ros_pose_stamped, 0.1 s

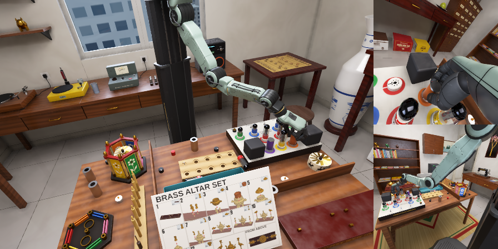R 769 165 118, 1 16 -99, 94 34 7, 25, tips 22 34 148, 32 79 150, 8 76 150, -13 52 67. Base. Camera 1173 -712 818, -71 42 -56, 57 82 -10
pose: {position: {x: 0.7687, y: 0.1647, z: 0.1182}, orientation: {x: -0.572, y: -0.816, z: -0.070, w: 0.041}}
gripper: {position: 0.0245}
thumb: {thumb_x: 0.0220, thumb_y: 0.0335, thumb_z: 0.1480}
index: {index_x: 0.0315, index_y: 0.0785, index_z: 0.1499}
middle: {middle_x: 0.0084, middle_y: 0.0758, middle_z: 0.1496}
ring: {ring_x: -0.0134, ring_y: 0.0520, ring_z: 0.0670}
base: {forward: 0.0000, left: 0.0000, turn_left: 0.000}

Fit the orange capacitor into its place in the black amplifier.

pose: {position: {x: 0.7662, y: 0.1652, z: 0.1073}, orientation: {x: -0.573, y: -0.816, z: -0.060, w: 0.047}}
gripper: {position: 0.0094}
thumb: {thumb_x: 0.0249, thumb_y: 0.0782, thumb_z: 0.1280}
index: {index_x: 0.0273, index_y: 0.0543, index_z: 0.1415}
middle: {middle_x: 0.0065, middle_y: 0.0535, middle_z: 0.1395}
ring: {ring_x: -0.0133, ring_y: 0.0513, ring_z: 0.0674}
base: {forward: 0.0001, left: 0.0000, turn_left: -0.001}
